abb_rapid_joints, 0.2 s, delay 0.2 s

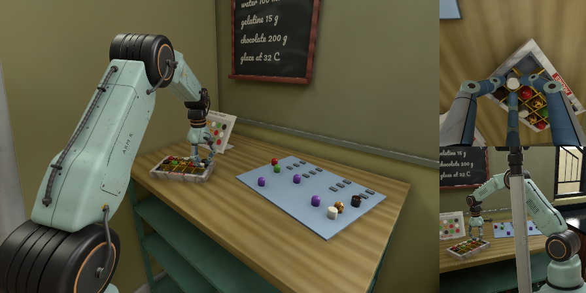R joints -32 31 81 -6 60 -103, 472 293 54, 1 0 -100, -74 68 -1, 29, tips 0 -23 147, 20 11 147, -19 12 146. Torso joints 232. Base. Camera -34 -344 454, 64 67 -39, 71 -70 -3
MoveAbsJ [-31.7,30.6,80.8,-6.3,60.3,-103.1], vmax, fine, tool0;
g_MoveTo 29.5;
Set_thumb [0.0,-22.9,146.6];
Set_index [20.2,11.3,146.8];
Set_middle [-18.8,11.8,146.4];
Set_torso [232.3];
Set_base [0.0,0.0,0.0];

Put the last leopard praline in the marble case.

MoveAbsJ [-27.3,25.8,81.4,-5.4,64.0,-102.2], vmax, fine, tool0;
g_MoveTo 39.7;
Set_thumb [0.0,-27.5,146.6];
Set_index [25.0,14.7,146.8];
Set_middle [-24.0,14.4,146.5];
